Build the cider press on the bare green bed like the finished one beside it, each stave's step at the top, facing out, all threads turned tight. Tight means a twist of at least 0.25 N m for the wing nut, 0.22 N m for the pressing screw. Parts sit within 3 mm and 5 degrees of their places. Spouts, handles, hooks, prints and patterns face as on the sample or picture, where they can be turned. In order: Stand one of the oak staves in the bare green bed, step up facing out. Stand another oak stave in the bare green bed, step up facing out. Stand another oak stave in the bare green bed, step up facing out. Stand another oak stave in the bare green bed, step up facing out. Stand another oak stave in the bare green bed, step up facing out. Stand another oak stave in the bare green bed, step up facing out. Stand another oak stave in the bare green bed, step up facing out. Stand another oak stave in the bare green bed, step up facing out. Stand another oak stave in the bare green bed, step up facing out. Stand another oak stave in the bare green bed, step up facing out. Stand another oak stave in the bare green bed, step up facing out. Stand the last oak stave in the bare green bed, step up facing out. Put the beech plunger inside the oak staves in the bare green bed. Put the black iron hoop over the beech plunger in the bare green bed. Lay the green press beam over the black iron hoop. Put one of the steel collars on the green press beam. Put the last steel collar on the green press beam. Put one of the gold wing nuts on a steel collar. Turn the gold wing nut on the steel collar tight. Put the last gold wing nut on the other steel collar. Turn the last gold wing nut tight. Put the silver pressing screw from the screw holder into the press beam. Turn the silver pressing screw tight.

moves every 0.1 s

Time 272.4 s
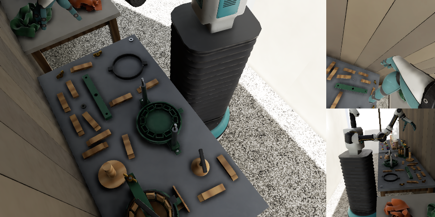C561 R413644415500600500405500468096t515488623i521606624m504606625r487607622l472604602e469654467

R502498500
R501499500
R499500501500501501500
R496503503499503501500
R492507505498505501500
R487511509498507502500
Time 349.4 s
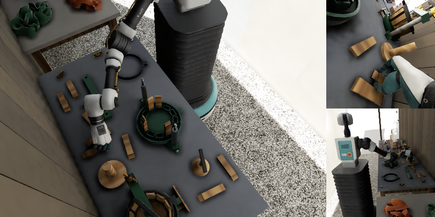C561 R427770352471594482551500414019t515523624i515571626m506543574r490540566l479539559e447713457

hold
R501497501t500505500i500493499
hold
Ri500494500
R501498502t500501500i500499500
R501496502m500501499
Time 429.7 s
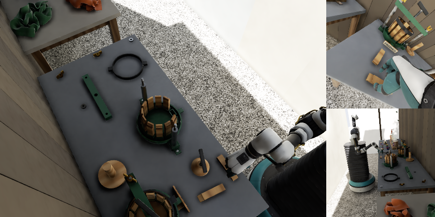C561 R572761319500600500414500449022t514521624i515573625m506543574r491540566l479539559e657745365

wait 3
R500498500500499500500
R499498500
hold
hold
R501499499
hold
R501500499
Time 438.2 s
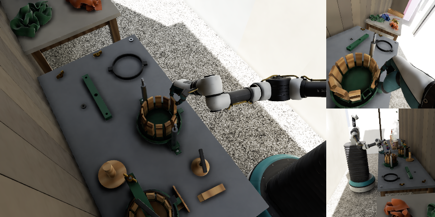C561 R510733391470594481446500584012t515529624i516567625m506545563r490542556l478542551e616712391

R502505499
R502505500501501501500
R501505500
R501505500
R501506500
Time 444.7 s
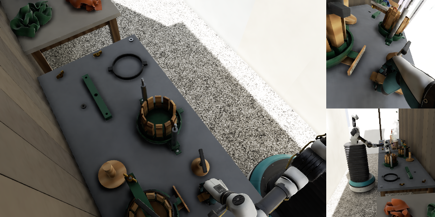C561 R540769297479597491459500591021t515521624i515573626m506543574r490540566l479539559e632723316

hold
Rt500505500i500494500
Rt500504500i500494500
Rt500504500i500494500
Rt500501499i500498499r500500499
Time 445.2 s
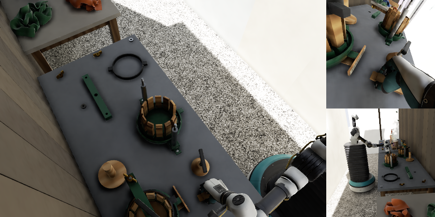C561 R540769297479597491459500591014t515526625i515567626m506543574r490540566l479539559e631723316

R501497500t500501499m500500499l500500499
R501491500500500499500m500500498r500500498
R501483499
R501474499501500498500
R501470499502500497500
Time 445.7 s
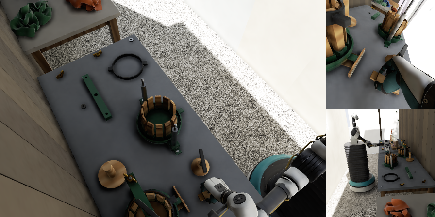C561 R540763297481598491459500591014t515526624i515566625m507543572r490540565l479539558e631722316

R501466500502500497500m500500499r500500499l500500499
R501468500502500496500
R501471499502500496500
R500477499
R501486500501500498500
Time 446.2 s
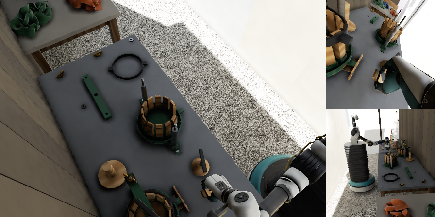C561 R540751297486599494459500591014t515526624i515566625m507543572r490540564l479539557e627718313

R501494500
R501497500
hold
hold
Rt501506499i501495499
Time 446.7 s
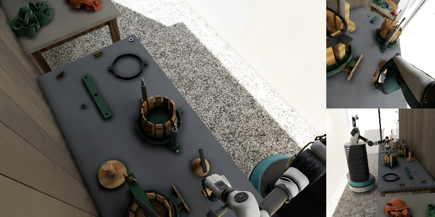C561 R540750297487599494459500591014t515526624i515566625m507543572r490540564l479539557e627717313

R502497500t501511498i501491498m500500498r500501498l500501498
R502490502500500501500t501513497i501488497m500500497r500500497
R504481505m500500497r500500497l501501498
R507469513499499504500i502488497m500500497r500500497l501501498
R511462521498498507500t501512497m500500497r500500497l500501498
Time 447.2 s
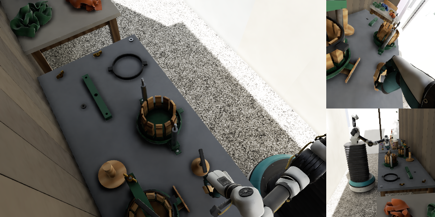C561 R541742300484598493458500591012t515527624i515565625m507543568r490540560l479541554e628718313

R514460531496497510500m500500497l500500498
R516461538496497512500m500500497r500501497l500500498
R516468545495498514500
R515474549495498516500
R512483553494499517500m500501498r499501499l500501499
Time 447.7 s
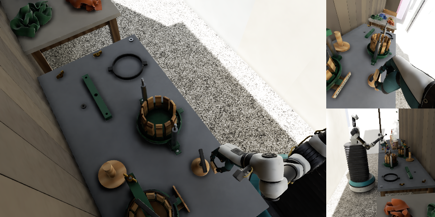C561 R547727320463592484454497589012t515527624i516565625m507543564r491541557l478541552e635731325

R509489555494500517500
R505497557495502515500
R500502556495503514500
R494507554496505511500
R489510551497507509500
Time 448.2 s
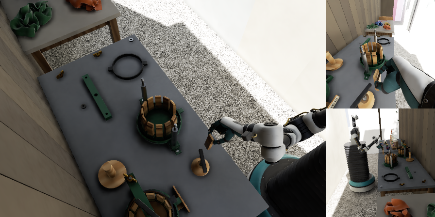C561 R545727347443579479459495591012t515527624i516565625m507544563r490542556l478542551e640740359

R483511549498510507500
R477510546499512505500
R471507545500514502500
R466504541500514499500
R461500538500515497500
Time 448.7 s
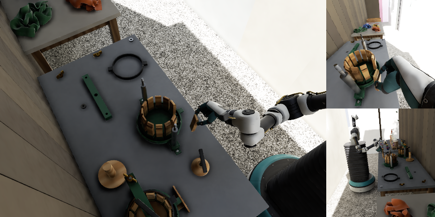C561 R531732369436576490479495598012t515527624i516565625m507544563r490542556l478542551e634733381

R459496533500514496500
R461494527500513496500
R466494520500510496500
R476497512500506497500
R485500506500503498500
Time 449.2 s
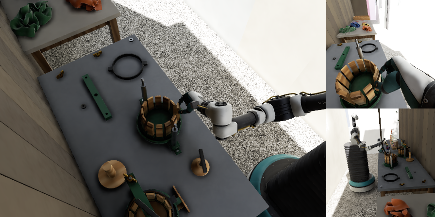C561 R515731381440580500496496600012t515527624i516565625m507544563r490542556l478542551e619723374

R493503502
R497502500
R499501499
hold
R501498500
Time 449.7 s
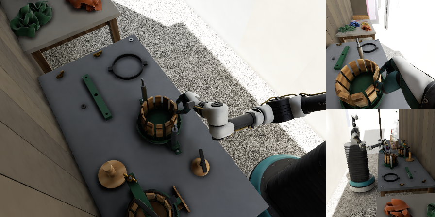C561 R513733381441580501496496600012t515527624i516565625m507544563r490542556l478542551e617722372

R502498500
hold
R502500500
R501502500499501499500
R501505499499502499500
R501505499
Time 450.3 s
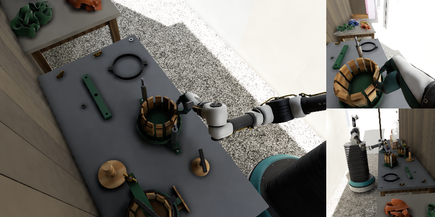C561 R513735381442581501498497600012t515527624i516565625m507544563r490542556l478542551e617722371

R502505499
R502505500
R502506500
R501508500
R501509500
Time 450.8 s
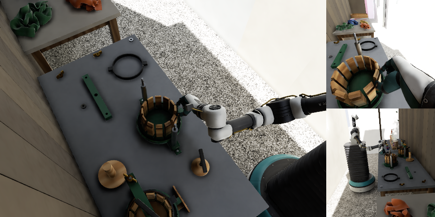C561 R513739381441581501498497600012t515527624i516565625m507544563r490542556l478542551e618723371

R501509499
R502506499
hold
R502499500
R501499500
hold
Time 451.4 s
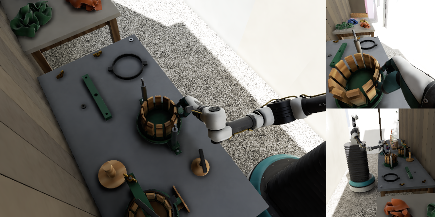C561 R513741381441581501498497600012t515527624i516565625m507544563r490542556l478542551e619724371

hold
Rt501509498i501491498r500501500
Rt500503499i500497499
Rt500499500i500501500r500499500
Rt500497500i500503500r500499500
hold
Rt500498500i500502500
R502496500
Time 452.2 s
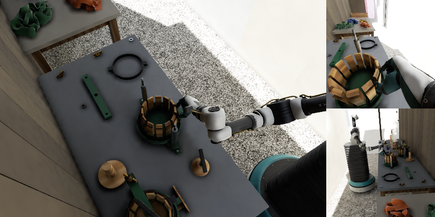C561 R513742381442581501498497600017t515524624i515568625m507544563r490541556l478542551e618724371

R504492500
R507486500m500500501
R511480500i500501500m500499504r500499502l500499501
R513477500m500499505l500500502
R512478500m500500506r500499505l501498505
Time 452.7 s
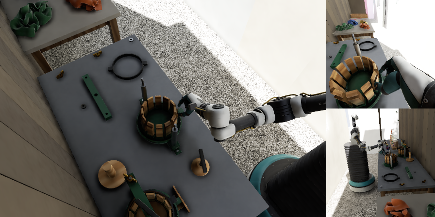C561 R516736381441581501498497600018t515524624i515570625m507543566r490541558l478542552e619724374

R509482500m500500506l500499503
R506488500m500500506l501498505
Rt500499500r500500502
Rr500500502l501499503
Rr500500502
Rm499500501r500500502l500500501
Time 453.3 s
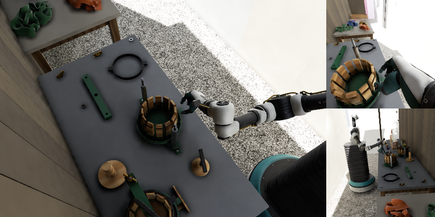C561 R518731381441581501498497600019t515523624i515570625m507543573r490540563l479539559e619724375

Rt500499501i500502501
Rt500492502i500511502m499499510r500500503l500500502
R501498499t500480502i502522502m499512533r499501527l501498514
Rt500472500i504528499m498542548r497527552l499509538
Rt500473497i504521497m499556539r497556552l494541546
Ri504514497r499558530l491562529
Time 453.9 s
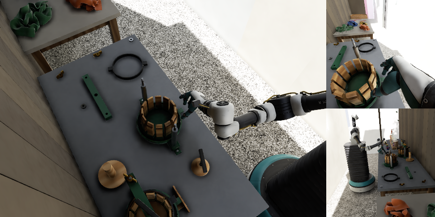C561 R518731381441581501498497600078t515496625i519599626m504578623r488563616l477548598e619724375

Rm500524502r500538506l494551507
Rm500513499r500517498l499526494
Rr500510498l501511495
R504496497501499499500
R509493491502498499500
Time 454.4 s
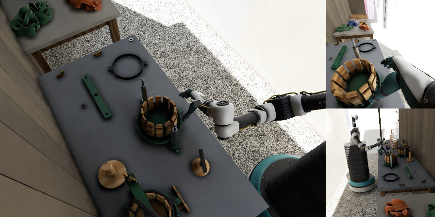C561 R518731381441581501498497600096t515488623i521606624m504606625r488605622l473600605e619724375

R514490482503494498500t500511501i500484501m500488500r500488500l500489505
R517491473505488496500r500488500l500490505
R518493469506484494500t500515501i500486501m500488500r500489500l500490504
R516495468507482494500t500512500i500488500m500488500r500489500l500489502
R513495469507481495500t500513500i500488500m500488500r500488500l500493501
